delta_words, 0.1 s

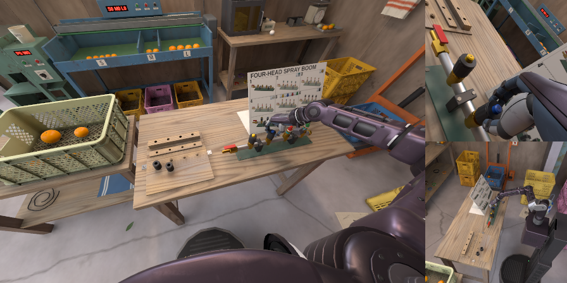R 260 465 409, 1 100 -1, -67 1 75, 23, tips 12 22 104, 20 58 105, 5 58 105, -8 33 52, -18 33 47. Base. Head -9 52. Camera 567, 0 79 61, 100 0 0

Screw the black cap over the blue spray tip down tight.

R near 1 cw 20 close 15t502516495i499493499m500493498r500500498l500500498 B500500500
